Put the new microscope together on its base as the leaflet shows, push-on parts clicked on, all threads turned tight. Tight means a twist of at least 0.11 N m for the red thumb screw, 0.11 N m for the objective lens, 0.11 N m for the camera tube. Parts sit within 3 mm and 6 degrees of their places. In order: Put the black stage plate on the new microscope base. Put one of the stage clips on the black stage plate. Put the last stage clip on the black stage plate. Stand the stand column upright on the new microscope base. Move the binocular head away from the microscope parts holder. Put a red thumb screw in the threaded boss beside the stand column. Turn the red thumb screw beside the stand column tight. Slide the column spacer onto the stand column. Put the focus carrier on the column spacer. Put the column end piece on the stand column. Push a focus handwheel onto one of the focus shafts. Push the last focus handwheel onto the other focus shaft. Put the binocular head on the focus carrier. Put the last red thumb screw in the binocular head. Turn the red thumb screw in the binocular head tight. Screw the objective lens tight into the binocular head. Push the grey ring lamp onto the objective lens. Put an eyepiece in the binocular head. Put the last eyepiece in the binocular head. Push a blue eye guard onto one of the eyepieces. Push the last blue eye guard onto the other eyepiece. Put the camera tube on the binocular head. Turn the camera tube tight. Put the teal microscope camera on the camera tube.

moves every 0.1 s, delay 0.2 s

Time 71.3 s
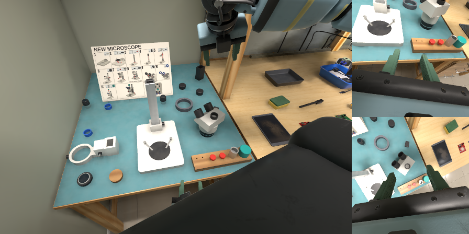C547 R534562371523590538597478492054e594519326 L511632303506548588600499493046e443623218 E474547

R503527502497510507500
R503527501497511507500
R503526501497511507500e505507499
R503526501497511506500e503508500
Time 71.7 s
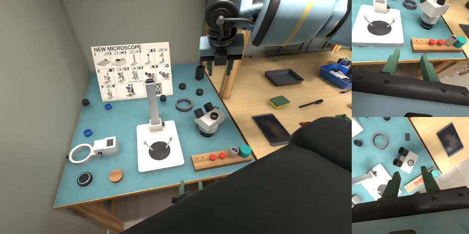C547 R536573372519594530597488478046e597525326 L511632303506548588600499493046e443623218 E474547

R503527502497511506500e504511500
R503528502496511506500
R503526502496511506500
R503526501496511505500
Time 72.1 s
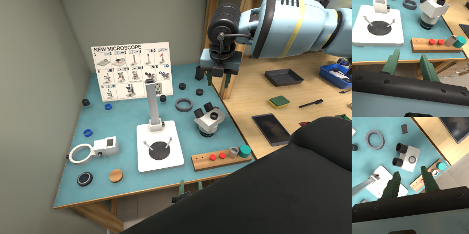C547 R537585372514596523592496462046e598529326 L511632303506548588600499493046e443623218 E474547

R503526501496511505500
R503526501496511505500
R503525501496511505500
R503526501496511505500
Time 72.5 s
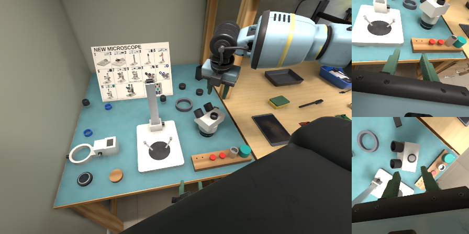C547 R538599373509599513583500445046e599534327 L511632303506548588600499493046e443623218 E474547

R503526502496511504500
R503526502495512504500
R503526502495512504500
R503524501496510503500e497506502
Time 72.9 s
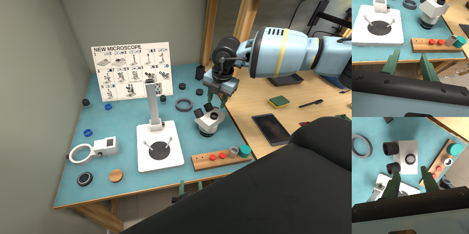C547 R539609374504600507574501433046e599539327 L511632303506548588600499493046e443623218 E474547

R502520501497508503500
R500511501498505502500
R500503500
hold
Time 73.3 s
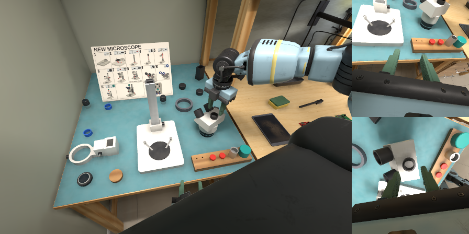C547 R541618374500600500564500423046e598542328 L511632303506548588600499493046e443623218 E474547

hold
R502509502
R503518504
R502522503
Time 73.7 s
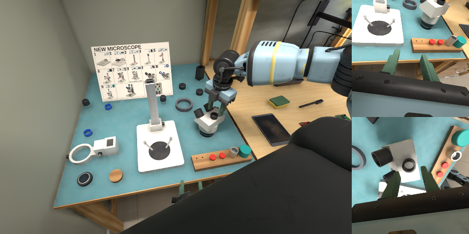C547 R541619375500600500563500423046e598542328 L511632303506548588600499493046e443623218 E474547

R500518501
R500511500
hold
hold
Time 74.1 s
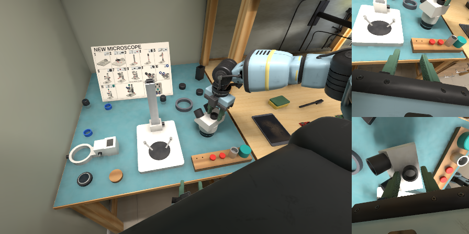C547 R541627375500600500563500423046e596545328 L511632303506548588600499493046e443623218 E474547

R500500500
R500500500500501500478
hold
hold
hold
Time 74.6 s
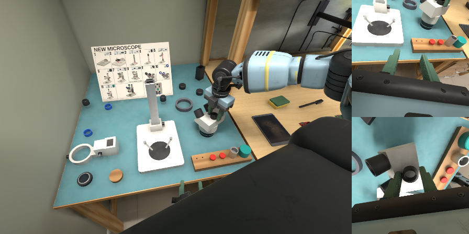C547 R541627375500600500563500422034e596545328 L511632303506548588600499493046e443623218 E474547

R500499499
R500491499500499500500
R502482499500498500500
R508479498500494500500
R516481493501488501500
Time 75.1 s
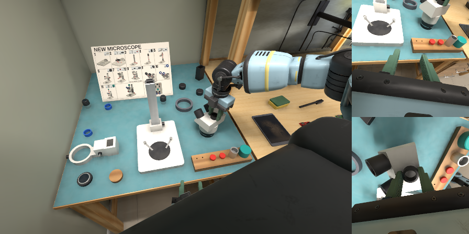C547 R542626374501600499564499423034e597544328 L511632303506548588600499493046e443623217 E474547

R521487489501485501500
R523491489501484501500
R523496490500484500500
R523499494500484500500
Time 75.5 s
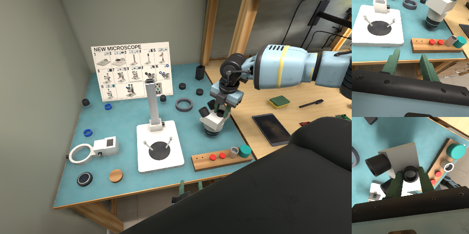C547 R549620371500600500577500436034e606543323 L511632303506548588600499493046e442623218 E474547

R522501496500484500500
R521502497500485500500
R517502497500487501500
R514502497500490501500
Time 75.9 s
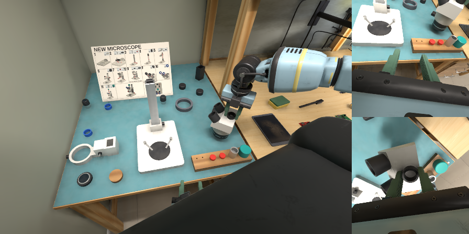C547 R559621369501600500590499456034e612543318 L511632303506548588600499493046e443623218 E474547

R508500497
hold
R499497500501499501500
hold
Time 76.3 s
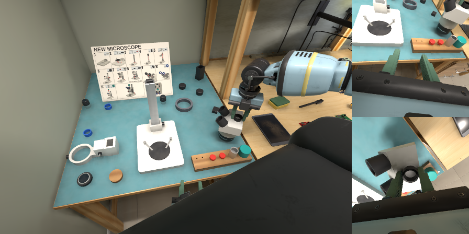C547 R564622368501600499594499467034e615544315 L511632303506548588600499493046e442623218 E474547

hold
R500503499
R500509499
R500511500
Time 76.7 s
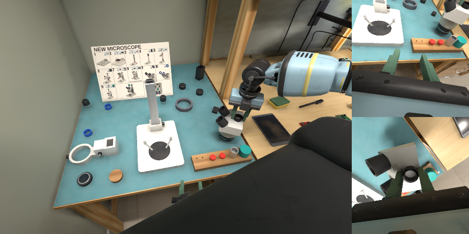C547 R564623368500600500595500468034e615544315 L511632303506548588600499493046e443623218 E474547

R499508500499500501500e496500504
R500504499e497498503
R500501499
hold
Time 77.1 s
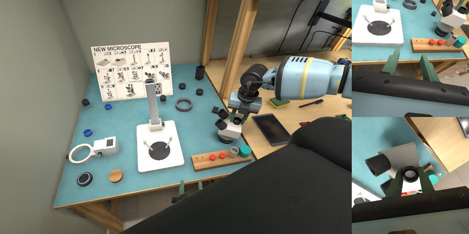C547 R564627368500600500595500468034e614544316 L511632303506548588600499493046e443623218 E474547

hold
R500504499500500500510
hold
hold
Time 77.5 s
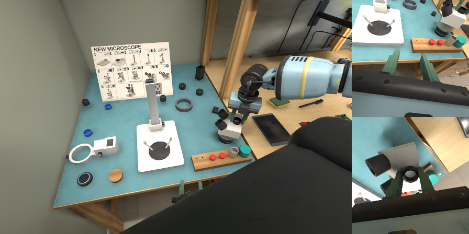C547 R564627368500600500595500468038e614544317 L511632303506548588600499493046e443623218 E474547

hold
R500501500 L499501501
R500491500 L494508500499499503500
R500478499 L488517499497497506500
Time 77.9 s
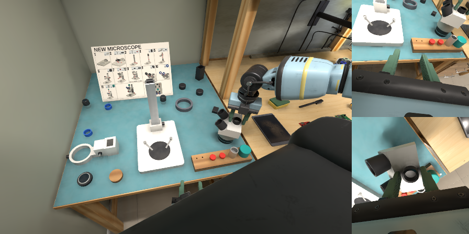C547 R564627368500600500595500468044e614544316 L511632303506548588600499493046e443623218 E474547

R497471497500502498500 L482525498496496509500
R492472493500505496500 L477530497496496512500
R485482488502509493500 L477529496496496511500e494500498
R480493484503512490500 L481524496496496509500
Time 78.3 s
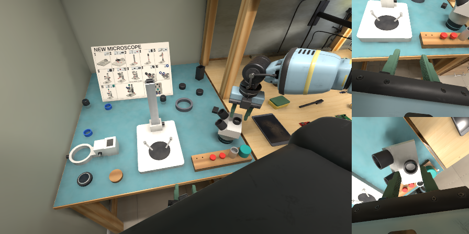C547 R562617367503600500593498465044e615542315 L504642302495552585599512498046e441624216 E474547

R477500481504514488500 L484518497497497507500
R475503479504514488500 L488513498498498506500
R473506479505514488500 L493507499
R473509479506514489500e465499522 L498502499499499501500
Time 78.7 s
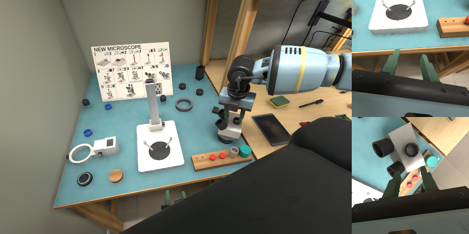C547 R553616359519598503583486447044e607541322 L497651301485555583597524502046e439624215 E474547

R473510479507514489500
R474510480507513489500
R476511481507513489500
R478510483508513489500
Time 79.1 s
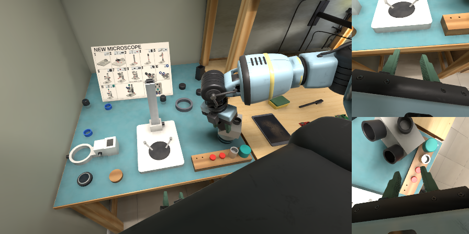C547 R541620350537593507567479429044e591542331 L496651301484555582597525502046e440624215 E474547

R480509484509513489500
R482509485510512490500
R485508487510511491500
R488509489510511491500
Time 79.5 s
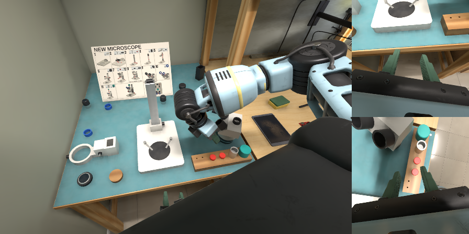C547 R532624343553584510549479415044e573546336 L496651301484555582597525502046e440624215 E474547

R491513491510510491500e466511502
R492517491510510491500e463509501
R494521491511510490500e462510498
R496524492512509490500e465517495
